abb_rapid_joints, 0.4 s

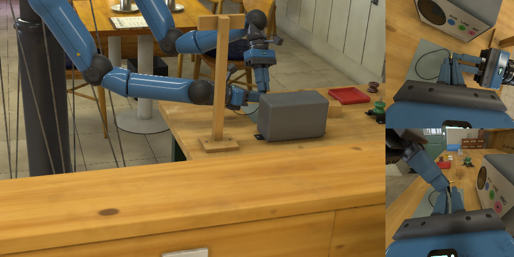R joints -26 26 62 71 -30 96, 660 187 922, 56 81 -19, 83 -54 15, 13. L joints 9 26 92 26 -96 150, 653 210 945, 40 -38 -83, -51 -85 15, 7. Torso joints 660. Camera 1418 -1451 1648, -47 77 -43, 84 54 4
T_ROB_R: MoveAbsJ [-26.0,25.7,62.3,71.3,-30.5,96.4], vmax, fine, tool0;
T_ROB_R: g_MoveTo 13.3;
T_ROB_L: MoveAbsJ [9.3,26.2,91.9,26.3,-95.9,149.9], vmax, fine, tool0;
T_ROB_L: g_MoveTo 7.0;
Set_torso [660.3];

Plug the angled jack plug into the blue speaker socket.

T_ROB_R: MoveAbsJ [-24.2,20.6,72.1,62.7,-34.3,105.1], vmax, fine, tool0;
T_ROB_L: MoveAbsJ [7.4,28.6,87.7,21.8,-94.5,145.1], vmax, fine, tool0;
T_ROB_L: g_MoveTo 0.0;
